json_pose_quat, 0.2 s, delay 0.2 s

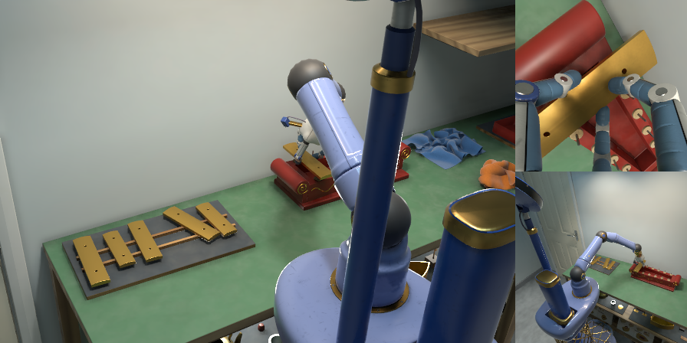R 640 -259 123, 39 -2 -92, 39 -90 19, 38, tips 0 -33 146, 16 9 143, -25 17 146. Base. Camera -627 735 1042, 71 -47 -52, -53 -85 4
{"arm": {"position": [0.640, -0.259, 0.123], "rotation": [0.056, 0.956, 0.214, 0.193], "gripper": 0.038, "thumb": [0.000, -0.033, 0.146], "index": [0.016, 0.009, 0.143], "middle": [-0.025, 0.017, 0.146]}, "base": [0.000, 0.000, 0.000]}

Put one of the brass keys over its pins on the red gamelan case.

{"arm": {"position": [0.639, -0.259, 0.116], "rotation": [0.041, 0.957, 0.215, 0.191], "gripper": 0.023, "thumb": [-0.001, -0.006, 0.134], "index": [0.016, 0.008, 0.144], "middle": [-0.003, -0.013, 0.128]}}
